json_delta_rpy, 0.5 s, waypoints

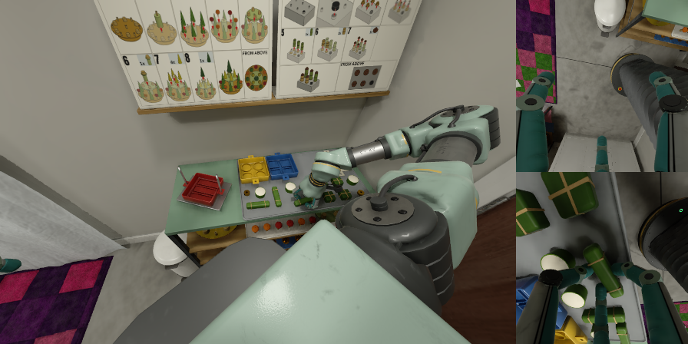R 267 -448 30, 15 -5 -99, -21 98 -8, 29, tips 0 -23 146, 21 12 147, -19 9 146. L 369 287 336, 0 0 -100, 19 -98 0, 142, tips 0 82 147, 71 -41 147, -71 -41 147. Base. Head -39 48. Camera 85 -51 633, 52 -42 -74, -63 -78 0

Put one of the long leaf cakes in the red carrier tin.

{"right": {"position": {"x": 42.6, "y": 33.9, "z": 38.5}, "rotation": {"roll": -0.5, "pitch": -0.6, "yaw": -4.5}, "grip": 0.10, "thumb": {"thumb_x": 0.0, "thumb_y": 3.7, "thumb_z": -1.3}, "index": {"index_x": -9.4, "index_y": -5.8, "index_z": -4.0}, "middle": {"middle_x": 5.4, "middle_y": 0.5, "middle_z": -1.2}}, "left": {"position": {"x": -0.3, "y": -0.1, "z": 0.1}, "rotation": {"roll": -0.1, "pitch": 0.0, "yaw": 0.0}}, "base": {"forward": -0.1, "left": 0.0, "turn_left": 0.0}}
